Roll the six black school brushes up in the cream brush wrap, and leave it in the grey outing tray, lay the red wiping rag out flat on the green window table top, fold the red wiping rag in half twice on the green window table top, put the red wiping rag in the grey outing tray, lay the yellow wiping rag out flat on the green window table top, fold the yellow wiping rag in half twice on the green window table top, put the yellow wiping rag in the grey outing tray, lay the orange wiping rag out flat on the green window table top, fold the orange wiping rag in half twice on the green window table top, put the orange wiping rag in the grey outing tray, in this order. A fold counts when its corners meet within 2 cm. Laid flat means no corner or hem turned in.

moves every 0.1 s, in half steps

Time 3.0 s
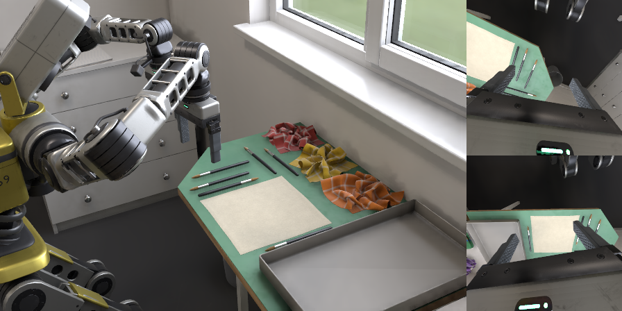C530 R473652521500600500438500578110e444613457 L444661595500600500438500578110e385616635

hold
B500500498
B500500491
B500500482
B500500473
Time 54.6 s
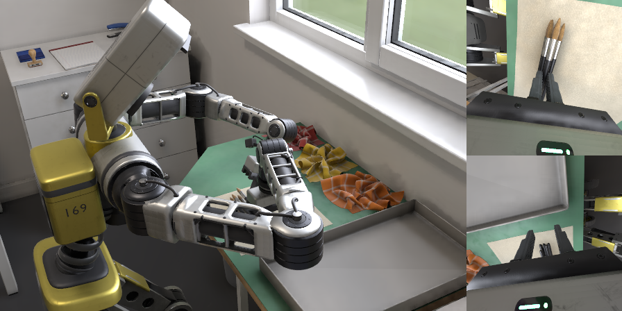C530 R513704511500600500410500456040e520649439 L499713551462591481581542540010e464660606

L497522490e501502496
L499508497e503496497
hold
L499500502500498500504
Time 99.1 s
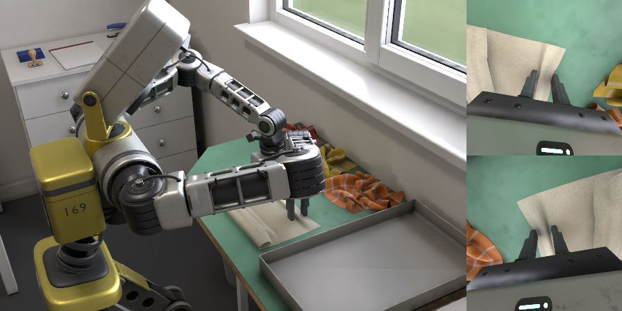C530 R529718547501600500410501456029e525641478 L515718576501600500590499544029e458638614

R493506496 L492504497
R495506496499500502494 L492504497500500500495
R493506496 L492504497
R493506496498500499495 L492504497500500500495
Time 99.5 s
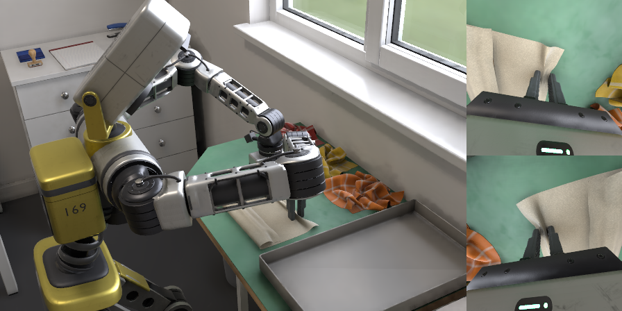C530 R528718546500600501410500456017e525641477 L514718576501600500590499544017e458637614

R491506495 L492504497
R493506496 L492504497
R495506496499500502500
hold
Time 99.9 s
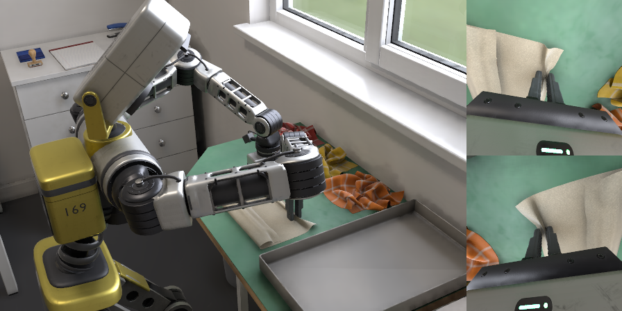C530 R527718546501600500410501456012e525641477 L513718575501600500590499544012e458637615

hold
R499506497499500502494 L498504499501500503494
R499506497499500502494 L498504499501500503494
R499506497497500501494 L500504500499500502495
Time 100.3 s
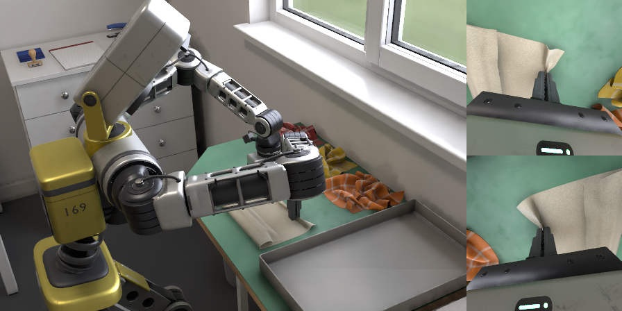C530 R527718546500600501410500456003e525641477 L512718575500600500590500544003e458637614

R499506497498500499495 L499504502
hold
hold
hold
hold
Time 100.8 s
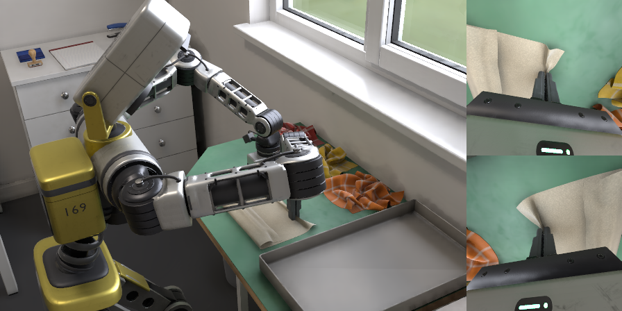C530 R527718546501600500410501456002e525641477 L512718575500600500590500544003e458637614

hold
hold
hold
hold
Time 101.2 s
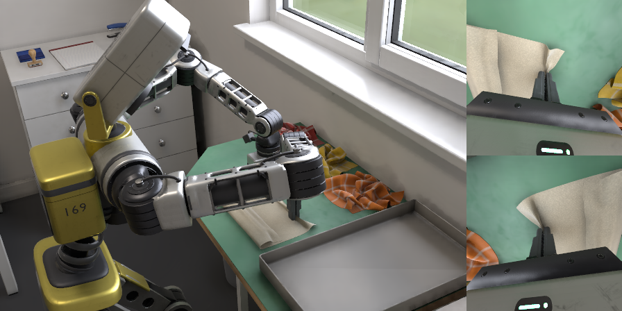C530 R527718546501600500410501456002e525641477 L512718575500600500590500544003e458637614

hold
hold
hold
hold
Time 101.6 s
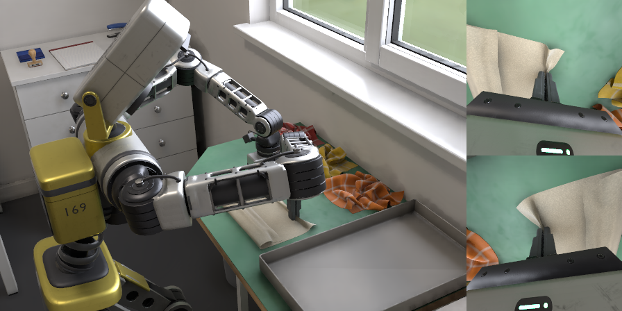C530 R527718546501600500410501456002e525641477 L512718575500600500590500544003e458637614

hold
hold
hold
hold
hold
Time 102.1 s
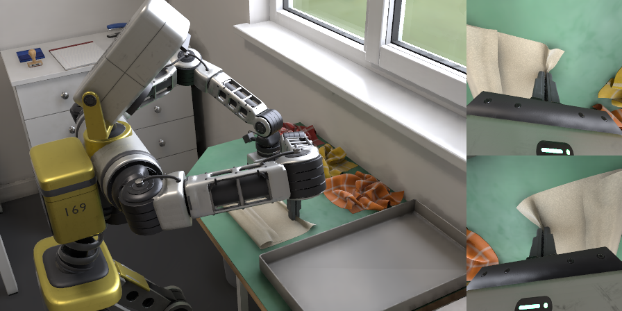C530 R527718546501600500410501456002e525641477 L512718575500600500590500544003e458637614

hold
hold
hold
hold
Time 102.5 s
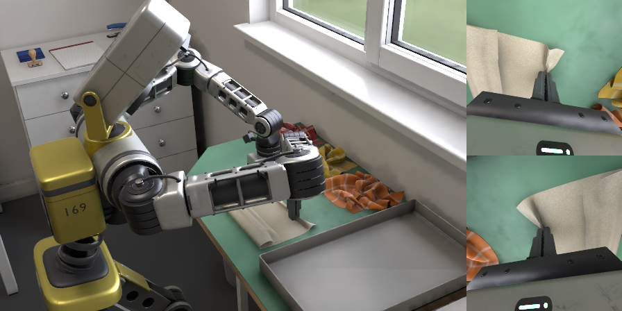C530 R527718546501600500410501456002e525641477 L512718575500600500590500544003e458637614

hold
hold
hold
hold
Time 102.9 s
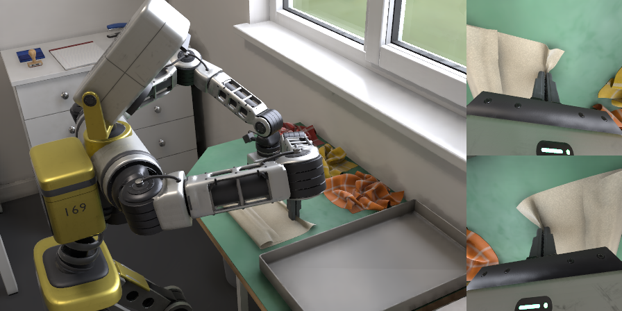C530 R527718546501600500410501456002e525641477 L512718575500600500590500544003e458637614

hold
hold
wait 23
R491486495500500500500 L492484497501500498500
R486466491501500498500 L487464495503500497500
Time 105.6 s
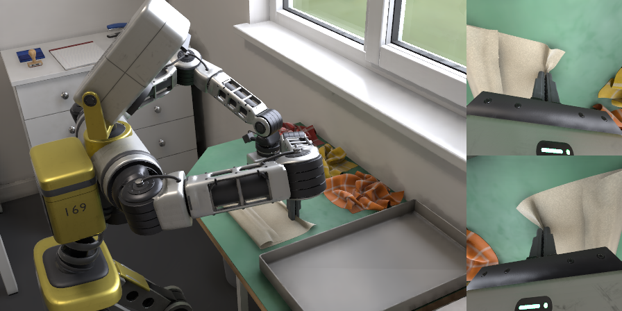C530 R527717545501600500410501456002e525641476 L512717575500600500590500544003e457636615

R484450492502500494500 L484450492504500495500e484460505
R482450492502500494500 L480452491502500494500e484460505
R479456488501500496500 L478456490502500494500
R475460487501500496500 L475458487504500495500
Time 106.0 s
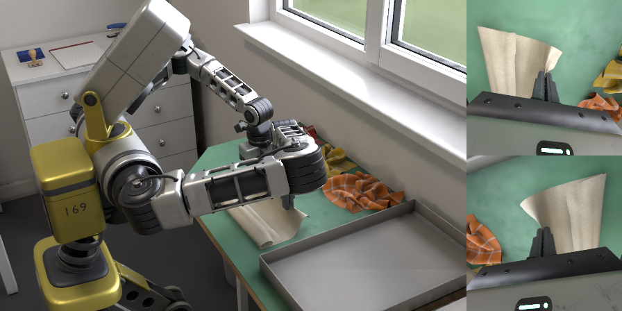C530 R523707543504600502411505456002e524634472 L508707573505600502590495544003e453628616

R469464485502500494500 L469464485503500497500
R465466484504500495500 L465468484501500496500
R462472481504500495500e492474480 L463474483502500494500
R460480480502500494500e493474485 L460480480504500495500
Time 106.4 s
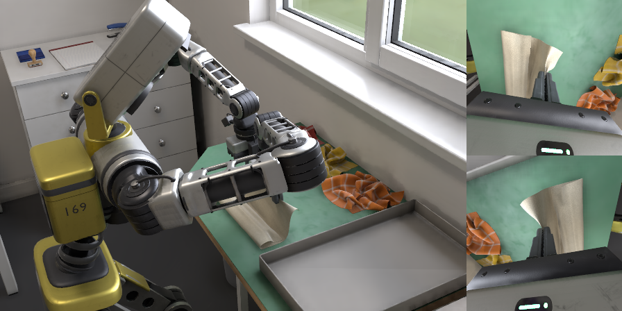C530 R515700540508600505411510456002e523629468 L501700570509600504589490544003e449623618

R458486479501500496500e494480487 L458486479503500497500
R458490479501500496500 L458490479501500496500
R458496479502500494500 L458496479502500494500e488480498
R458502479502500494500 L457502479502500494500e492480493
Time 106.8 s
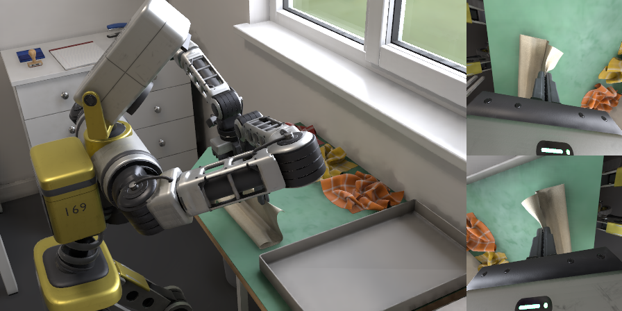C530 R507698535512599506411514456002e522626466 L492698565513599506589486544003e447618618

R458508479502500494500 L458508479504500495500
R462512481501500496500 L462512483503500497500
R476510490 L476510490
R491504497
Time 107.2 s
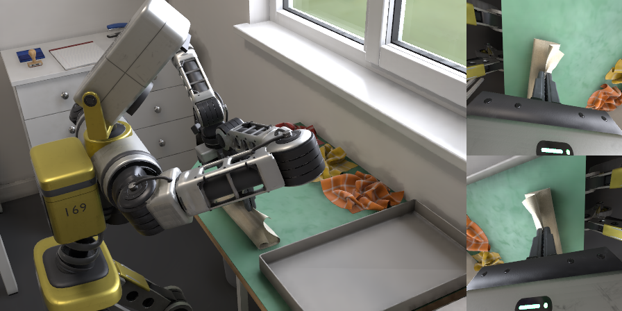C530 R499699532515599507412517456002e522625466 L485700561516598508588483544003e446616616

R498502499500500500500 L500500500
hold
hold
hold
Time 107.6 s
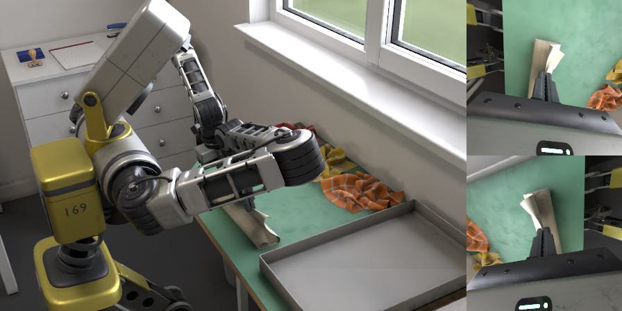C530 R499700532515599507412517456002e522625466 L484700561515599508588483544003e447616616

hold
hold
hold
hold
